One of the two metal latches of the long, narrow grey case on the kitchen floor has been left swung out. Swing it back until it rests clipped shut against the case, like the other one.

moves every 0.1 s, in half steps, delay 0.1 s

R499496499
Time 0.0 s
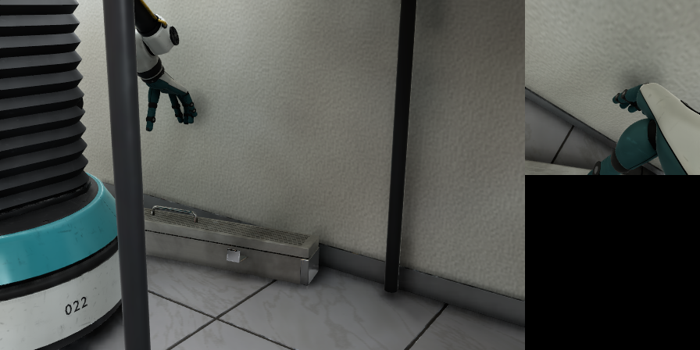C518 R440586630500600500559500581096t515488623i521606624m504606625r487607622l472604602e419478555

R509496492494502500500
R525498483489504499500
R549500464479508500500
R566502448470510500500
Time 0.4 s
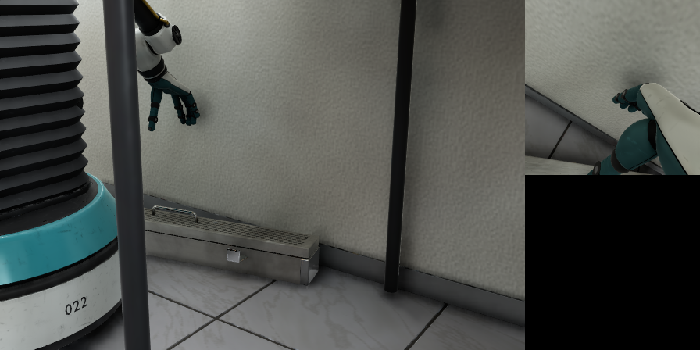C518 R443586628500600496560504580096t515488623i521606624m504606625r487607622l472604602e420478555

R574506430470512500500
R576510420473510500500
R567516410477510499500
R563518408482508498500
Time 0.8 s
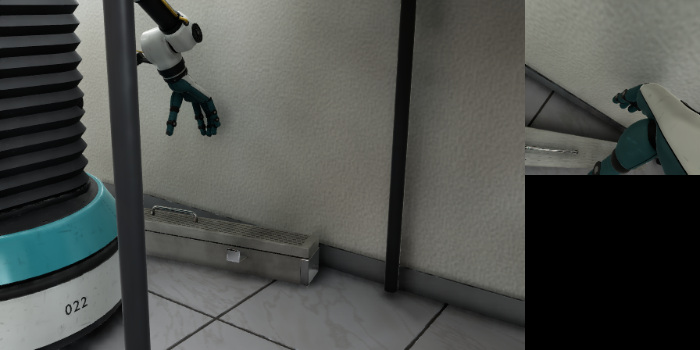C518 R459588612498597475566519573096t515488623i521606624m504606625r487607622l472604602e428478552

R555520402485506498500
R551522398485504498500
R541526396486504496500
R534528394488504495500
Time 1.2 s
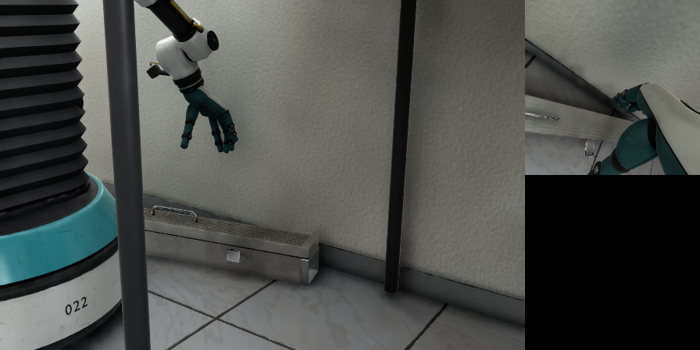C518 R469593593499594466569526568096t515488623i521606624m504606625r487607622l472604602e432480543

R524530392490504495500
R516530389492502497500
R504530391494500497500
R492530389494500497500
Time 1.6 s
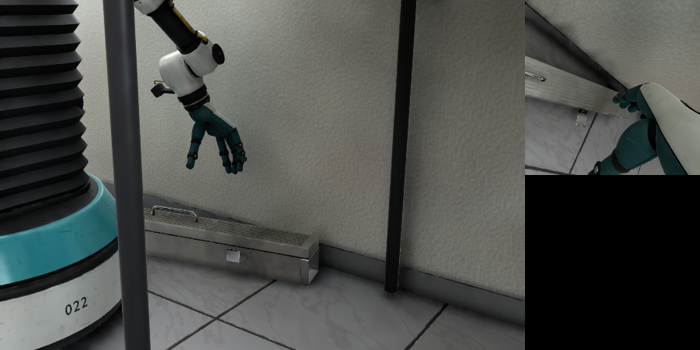C518 R472599574500592461570528565096t515488623i521606624m504606625r487607622l472604602e433481536

R479528393496498496500
R466524393495496494500
R458518400495496494500
R458512414496496496500
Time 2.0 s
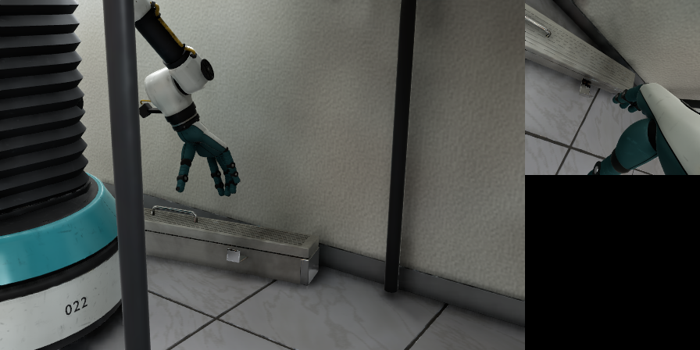C518 R467605551504590457570528566096t515488623i521606624m504606625r487607622l472604602e427484520

R467508433497498497500
R476506449497498497500
R485502468
hold
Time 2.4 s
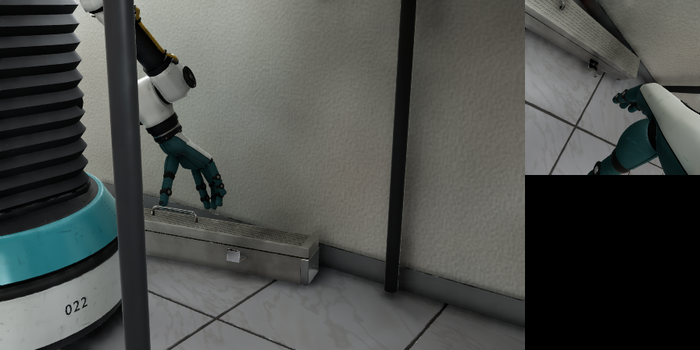C518 R462607540506590456570528566096t515488623i521606624m504606625r487607622l472604602e423485512

hold
hold
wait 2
R499494501
hold
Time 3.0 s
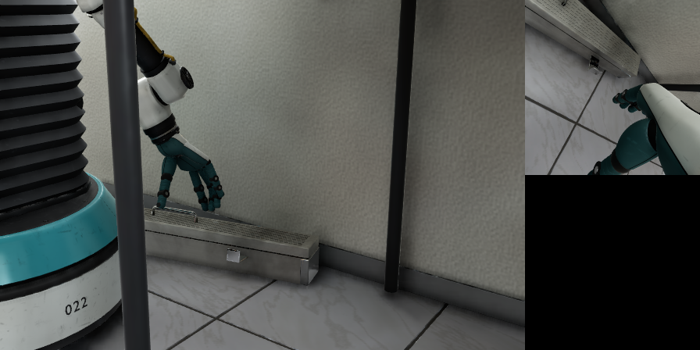C518 R462607540506590456570528566096t515488623i521606624m504606625r487607622l472604602e422485512

hold
R499496499
hold
hold
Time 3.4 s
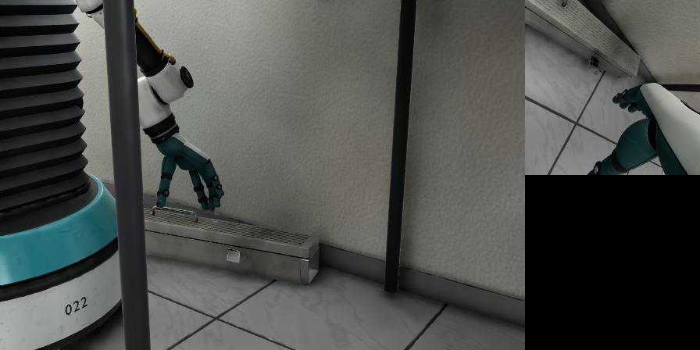C518 R462606540506590456570528566096t515488623i521606624m504606625r487607622l472604602e422485511

Ri501510496m500512498r499511496l497506496
Ri502507497m500518495r498517493l496505497
Ri503507497m501518494r497517492l495504497
Ri502507496m501517492r497516491l496504497
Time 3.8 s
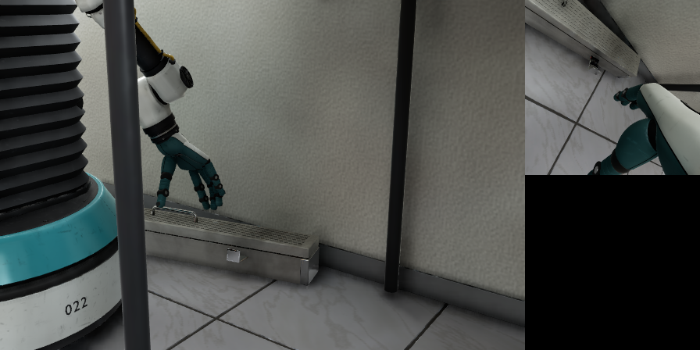C518 R462606540506590456570528566096t515488623i522611622m504620622r486620617l469608600e422485511

Rm500517491r498515489l497505496
Ri501507496m500515491r498514488l498505496
Ri501507496m500511493r498513488l498505496
Ri501507496m500508495r499508493l499505496
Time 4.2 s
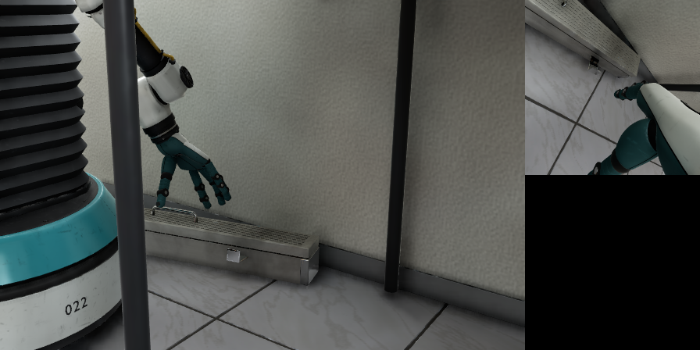C518 R462606540506590456570528566096t515488623i524615620m504639613r483637605l466611598e422485511

Ri501507496m500506496r500504496l499505496
Ri500507496m500506496l499504496
Ri500507495m500505495l498504496
Ri500506495m500505495l498504496
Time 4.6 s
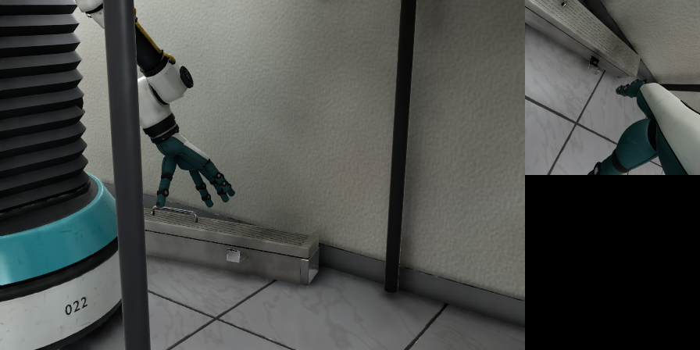C518 R462606540506590456570528566096t515488623i525622616m504648606r483644598l465616594e422485511

Ri501506495m500503497l498504495
R499500499l499504495
R497512497i501506495l499504495e499514499
R496526496i501506495e497530494
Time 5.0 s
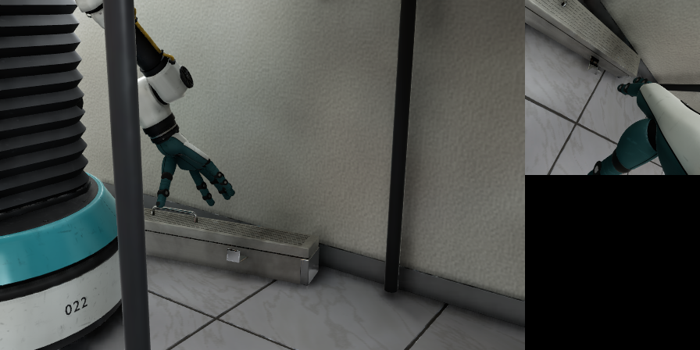C518 R462607540506590456570528566096t515488623i525626614m504653602r483645597l463620590e422485512

R495542494497500500500i501506495l498504495e496548490
R496552496i500506495l498504495e499556496
R497560497i500506495l498504495e503560503
R497556497500500500500i500506495l499502497e501558499
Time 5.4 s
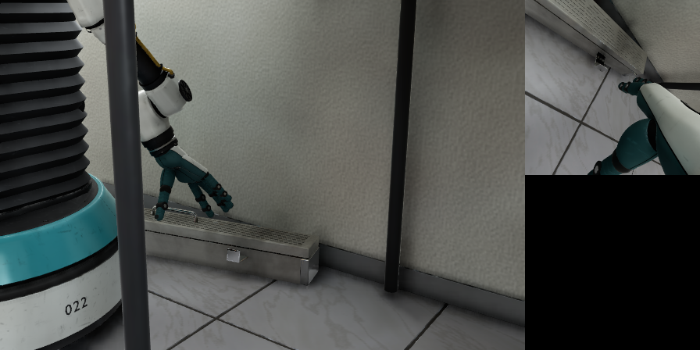C518 R461614539506589455570529566096t515488623i525629612m504653602r483645597l462623586e422492511

R499548499i501506495e500556492
R499544499i501506495l501499501e496554487
R499544499i501506494l501499502e496554487
R500544500i501505494e498554489
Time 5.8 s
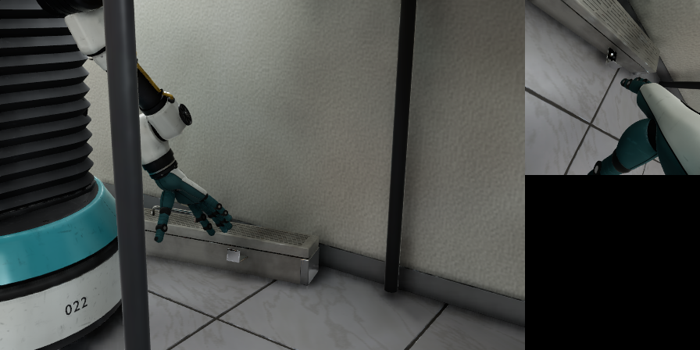C518 R460626538506589455570529566096t515488623i526636606m504653602r483645597l461624584e421506510

R500542500i501505494e498554486
R501540501i500505494l500500499e498554486
R500542500i500505494e498554486
R501540501i500505494l500499500e498554486
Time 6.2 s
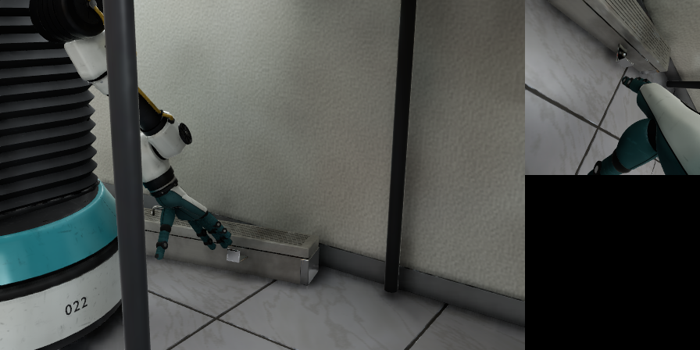C518 R460635538506589455570529566096t515488623i526639603m504653602r483645597l462623585e421516507

R501540504i501505494l500500501e499554487
R503536506i501505494e499552487
R504530507501500499500i501505494e498548483
R507516507i500505494e500536482
